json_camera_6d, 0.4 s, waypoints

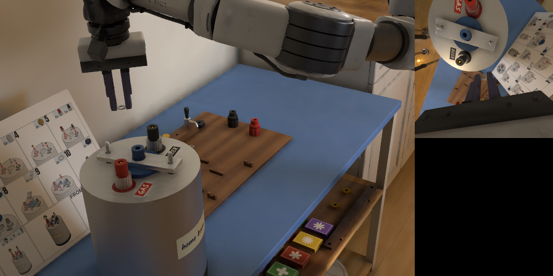R -156 -65 976, 6 86 51, -99 13 -10, 15. Base. Camera 776, -5 -86 -51
{"arm": {"position": [-0.156, -0.065, 0.976], "rotation": [0.155, 0.500, -0.852, -0.986, 0.128, -0.105], "gripper": 0.015}, "base": [0.000, 0.000, 0.000]}

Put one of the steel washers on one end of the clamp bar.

{"arm": {"position": [-0.176, -0.021, 0.931], "rotation": [0.116, 0.499, -0.859, -0.992, 0.106, -0.072], "gripper": 0.012}, "base": [0.000, 0.000, 0.000]}
